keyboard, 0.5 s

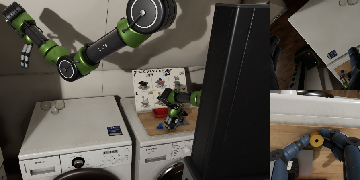R 256 748 1153, -4 100 0, -91 -4 -41, 19, tips 0 -17 144, 12 17 146, -12 20 147. L -464 305 1035, -3 99 10, 45 -7 89, 126, tips 0 75 145, 12 -74 147, -12 -74 147. Base. Camera 772, 1 40 92, 100 -3 0

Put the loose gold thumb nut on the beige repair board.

R> r52 z14 thumb 0 -8 1 index 0 8 2 middle 0 7 1
